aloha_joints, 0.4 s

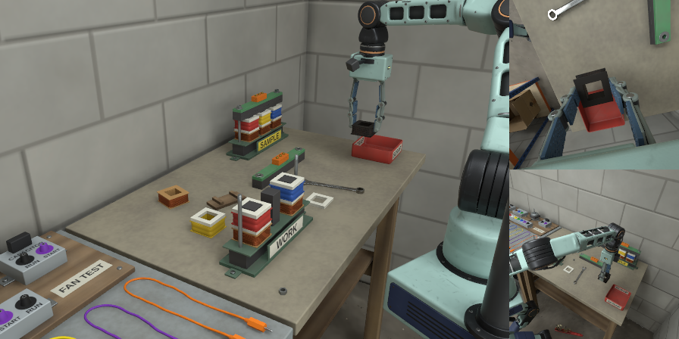R joints 65 48 74 82 -46 84 -107, 525 -216 134, 0 0 -100, 91 41 0, 56. Torso joints 220. Base. Camera -319 717 530, 76 -51 -40, -56 -83 0
[1.141, 0.839, 1.285, 1.423, -0.801, 1.461, -1.866, 0.40, 0.220, 0.000, 0.000, 0.000]

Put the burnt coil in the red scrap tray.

[1.056, 0.994, 1.193, 1.115, -0.900, 1.525, -2.059, 0.36, 0.220, 0.000, 0.000, 0.000]
